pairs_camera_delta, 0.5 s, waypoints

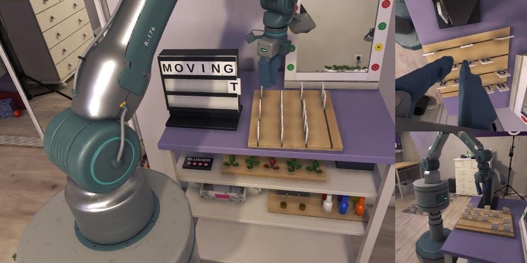R 224 -156 998, 5 78 63, 63 -51 59, 18. Camera 638, -11 -80 -58

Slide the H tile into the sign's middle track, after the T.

position x=+66 y=+9 z=-6 rotation rx=+3.4 ry=+26.2 rz=+19.2
